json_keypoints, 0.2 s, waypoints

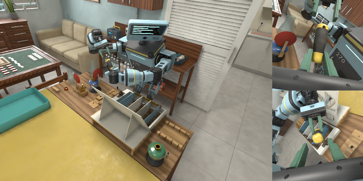R 471 -97 421, 21 74 -64, 76 -53 -38, 51. L 498 -4 344, -62 -76 -19, -76 53 38, 27. Base. Camera 1250 805 942, -65 -47 -59, -63 78 7
{"right": {"points": [445.7, -186.3, 497.7, 443.5, -78.3, 434.4, 497.6, -116.5, 407.6]}, "left": {"points": [572.5, 87.2, 366.0, 479.9, 8.5, 352.5, 515.3, -16.3, 335.0]}, "base": [0.0, 0.0, 0.000]}

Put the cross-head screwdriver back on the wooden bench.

{"right": {"points": [444.8, -191.2, 503.1, 441.9, -83.1, 439.8, 496.3, -121.5, 412.6]}, "left": {"points": [575.0, 108.6, 391.8, 502.1, 14.4, 374.2, 518.0, 5.8, 365.8]}, "base": [-0.2, 0.0, 0.000]}
